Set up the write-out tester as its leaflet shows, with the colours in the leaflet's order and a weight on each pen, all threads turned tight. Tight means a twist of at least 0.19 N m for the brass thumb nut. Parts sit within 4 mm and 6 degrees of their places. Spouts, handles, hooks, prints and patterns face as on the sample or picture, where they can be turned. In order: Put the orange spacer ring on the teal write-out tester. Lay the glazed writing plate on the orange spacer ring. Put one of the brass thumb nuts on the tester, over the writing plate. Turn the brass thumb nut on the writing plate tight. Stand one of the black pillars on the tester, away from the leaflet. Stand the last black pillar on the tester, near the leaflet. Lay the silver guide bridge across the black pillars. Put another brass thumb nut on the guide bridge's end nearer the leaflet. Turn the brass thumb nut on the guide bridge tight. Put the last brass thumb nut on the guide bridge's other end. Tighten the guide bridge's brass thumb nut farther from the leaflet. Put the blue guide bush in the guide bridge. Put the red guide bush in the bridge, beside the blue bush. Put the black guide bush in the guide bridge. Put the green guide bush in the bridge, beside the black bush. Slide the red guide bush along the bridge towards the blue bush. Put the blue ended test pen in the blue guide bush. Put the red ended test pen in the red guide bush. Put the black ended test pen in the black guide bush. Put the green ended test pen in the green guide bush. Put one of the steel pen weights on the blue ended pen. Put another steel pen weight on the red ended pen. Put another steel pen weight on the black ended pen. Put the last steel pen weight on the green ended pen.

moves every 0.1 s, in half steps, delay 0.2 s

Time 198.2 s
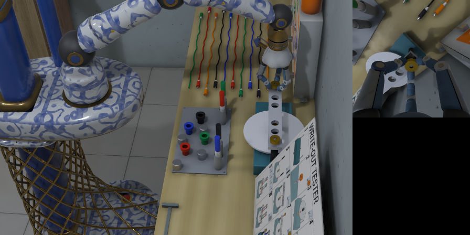C543 R563795594500600500600500490024t500480646i518509647m482509646e486707594

R502498498500614500500
R502498498500588500500t500505498i492497497m507497497
Rt500501500i501500500m501500500
Rt500499500m500501500
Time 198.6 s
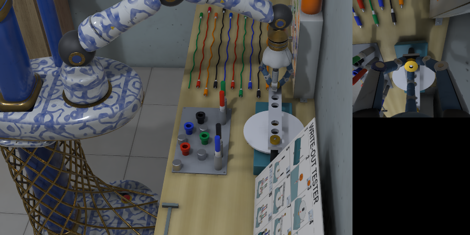C543 R564795594500600500565500424025t500479647i518509647m482509647e486707598

R500498498498496500500t500499500i501501500m499501500
R500498498498470500500t500499499i501502499m499501499
R500500498500428500500t500498499i502502499m498501499
R500500500502398500500t500497499i503502500m497502500
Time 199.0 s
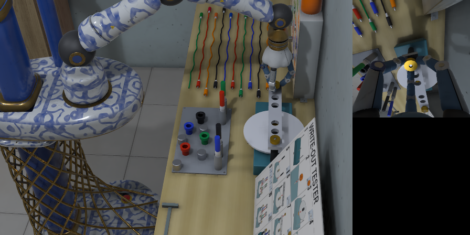C543 R564794594501600499568499427029t500477647i520510647m480510647e486707598

R500500500500388500500
R498500500500388500500t500499500i502501500
R498500500500388500500i501501500m499501500
R500498500500388500500m499501500
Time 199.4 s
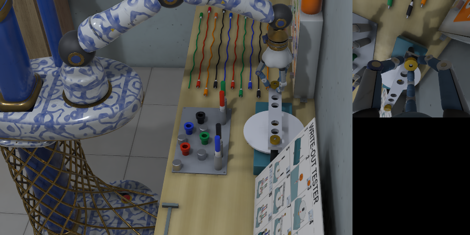C543 R564795594501600500600499497035t500474646i523512646m478512647e486706593

R500498500500388500500i500501500
R500500500500388502500e501504485
R500500500500388502500
R500500502500388500500
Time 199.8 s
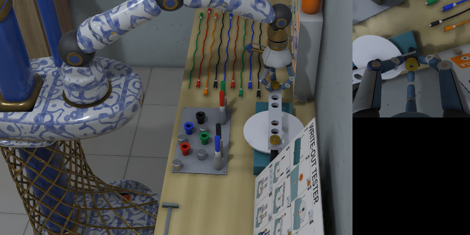C543 R564794593501600500570499572036t500474646i523513646m477513647e486706589

R500500498500388500500
R500500500500388500500
R500500500500388500500
R500500500500386500500
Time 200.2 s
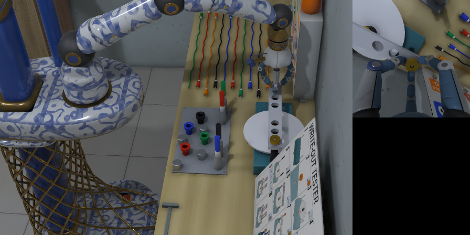C543 R564794594501600500494500600036t500474646i523513646m477513647e487707585

R500498500500386500500
R500500500500414500500t500504500i496498500m505498500
R498500500500460500500
Rt500504500i496498500
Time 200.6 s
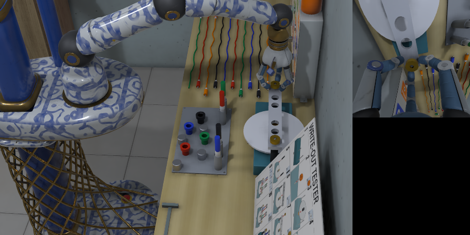C543 R564794593501600500426501568035t500475646i522512646m478512647e487708580

R500500500t500504500i496498500m505497500
Rt500504500i496498500m501500500
R500500500500502500500t500504500i500501500
Rt500502499i496498498m505497497
Rt500505497i491494495m511493495
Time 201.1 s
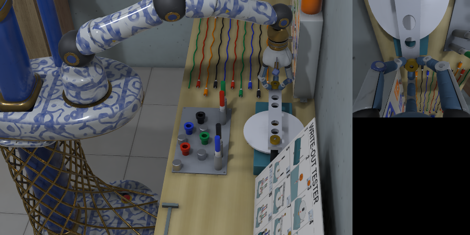C543 R564795594501600500424501565026t500480647i518511647m481511647e487708580

Rt500506497i489493495m512493495
hold
R500500498500508500500t500507497
R500500498500546500500m511494495
R500500500500588500500i489495495
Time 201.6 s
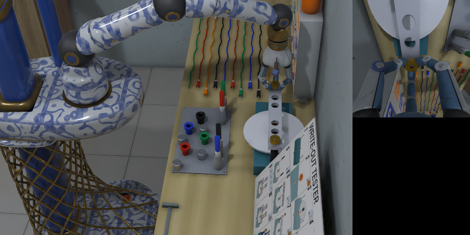C543 R564795594501600500424501566024t500480646i518510646m482510647e487708580

R500500500500610500500t500508497i488495495m512492494
R500500498500614500500t500509496i486494494m513491493
R500500500500612500500i486494493m514491493
R500500500500612500500t500509496
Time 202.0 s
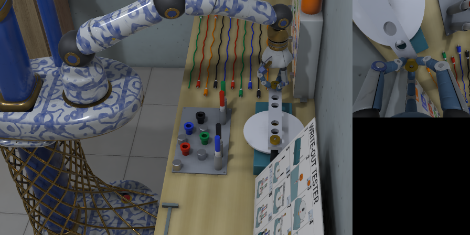C543 R564795594501600500479500598024t500480646i518510646m483510646e487707584

R500500498500614500500
R500500500500614500500
R500498500498612500500
R502498498500612500500
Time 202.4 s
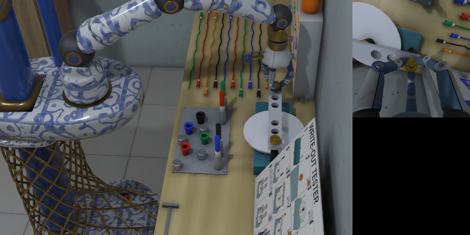C543 R563795594501600500558499581024t500481646i518510646m483510646e486706589

R502500498500614500500
R500498498500614500500
R500498500500614500500
R500498500500612500500t500510496i485495494m512492494
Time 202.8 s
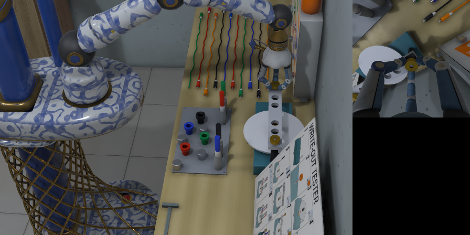C543 R563795594500600500599500511024t500480646i518509646m483510646e486706594

R502498498500612500500
R502498498498606498500t500508497i488496496m509494496
R500498498498566498500t500503499i496499499m503498499
R500498498500520500500t500500499i501500500m500501500
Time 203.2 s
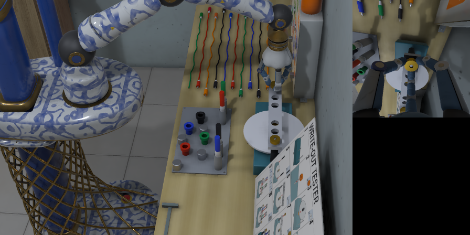C543 R564795594500600500575500434024t500480646i518509646m483509646e486707598

Rt500499499i502501499m500501499
R500498498500488500500t500499499i502501499m499501499
R500498500500450500500t500499500i502502500m498502500
R500500500500410500500t500497500i503502500m497502500
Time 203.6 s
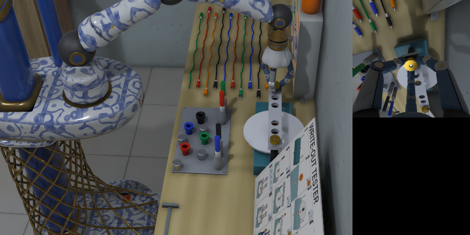C543 R564795594501600500563500422028t500477646i520509646m482510647e486707599

R500500500500392500500
R500500500500388500500i501501500m498501500
R500498500500386500500i500501500m498501500
R500498500500386500500i500501500
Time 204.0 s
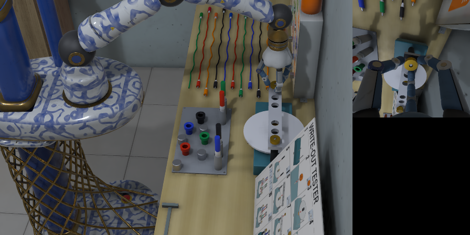C543 R564795594501600500597499476034t500474646i523511646m479512646e486706594

R500500500500388500500i500501500
R500500500500388500500
R498500500500388502500i500501500
R498500500500388502500
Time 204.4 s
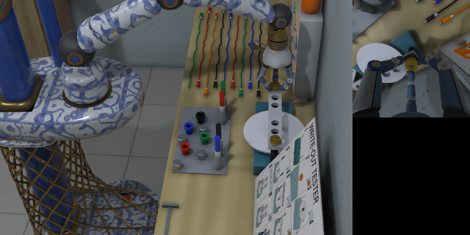C543 R564795594501600500583499556036t500474646i522512646m478513646e486706589

R500500500500388500500
R500500500500388500500
R500500500500388500500
R500500500500388500500
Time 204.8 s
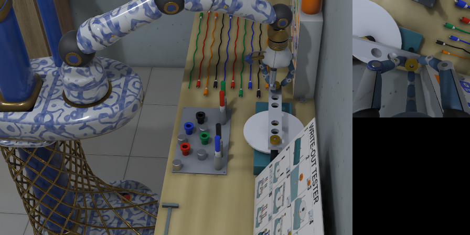C543 R564794594501600500514500599036t500474646i522513646m478513646e487707585

R500498500500388500500
R500498500500396500500t500502500i498499500m502499500
R500500500500434500500t500504500i496498500m504498500
R500504500
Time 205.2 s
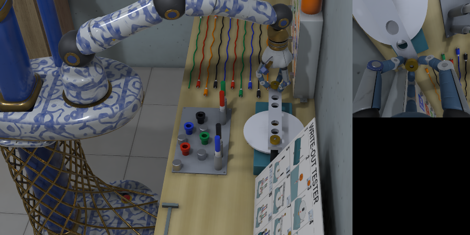C543 R564794594501600500437501578036t500474646i522513646m478513646e487708580

Rt500504500i496498500m504498500
R500500500500504500500t500504500i496498500m499500500
R500500500t500504500i501500500m499500500
Rt500499500i499499499m502499499
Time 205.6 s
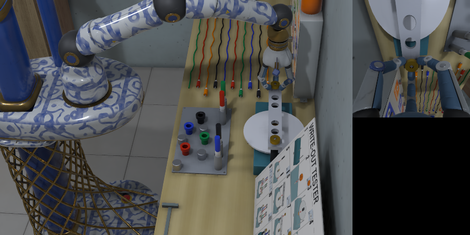C543 R564795594501600500423501564028t500479646i519511647m481511647e487709580

Rt500503498i493496497m507496497
Rt500507497i488493495m512493495
Rt500509497i488493495m512493495
Rt500506497i490495496m509495496
R500500500500524500500
R500500500500570500500i491494496
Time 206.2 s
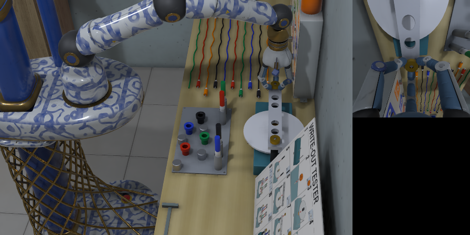C543 R564795594501600500424501565025t500481646i518510646m482510646e487709580

R500500500500602500500t500506498
R500498500500612500500i489495495m509494496
R500498500500612498500t500508497i487495495m510493496
R500500500500612498500t500509496i486494494m511492495
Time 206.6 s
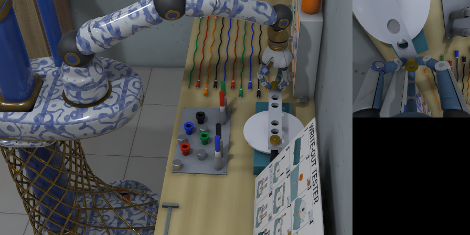C543 R564795594500600500469500595025t500480646i519509646m482511646e487708583

R500500500500614500500t500510496i485494493m511492494
R500500498500614500500
R500498498500612500500
R500498500500612500500
